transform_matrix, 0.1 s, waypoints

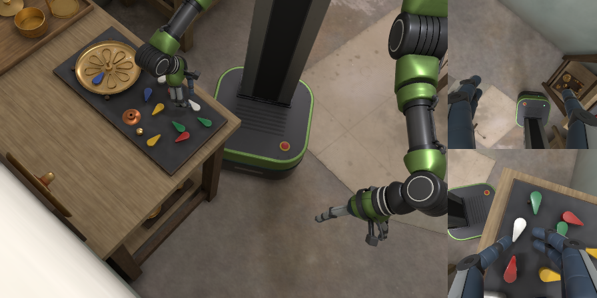R 338 -271 68, 16 35 -92, 98 -16 11, 33, tips 0 -26 145, 12 24 147, -12 25 147. L 712 219 292, 9 0 -100, 0 -100 0, 126, tips 0 75 145, 12 -74 147, -12 -74 147. Base. Camera 1035 -88 1264, -42 -2 -91, -21 98 7
right matrix: 0.104 0.981 0.163 0.338 0.924 -0.156 0.350 -0.271 0.369 0.114 -0.922 0.068; gripper: 0.033; thumb: 0.000 -0.026 0.145; index: 0.012 0.024 0.147; middle: -0.012 0.025 0.147
left matrix: 0.996 -0.001 0.086 0.712 -0.001 -1.000 0.002 0.219 0.086 -0.002 -0.996 0.292; gripper: 0.126; thumb: 0.000 0.075 0.145; index: 0.012 -0.074 0.147; middle: -0.012 -0.074 0.147
base: 0.000 0.000 0.000

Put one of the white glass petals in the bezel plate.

right matrix: 0.234 0.947 0.221 0.341 0.890 -0.300 0.342 -0.245 0.390 0.117 -0.913 0.067; thumb: 0.000 -0.025 0.145; index: 0.012 0.025 0.146; middle: -0.012 0.025 0.146
left matrix: 0.996 0.000 0.087 0.712 0.000 -1.000 0.001 0.219 0.087 -0.001 -0.996 0.291
base: 0.000 0.000 0.001
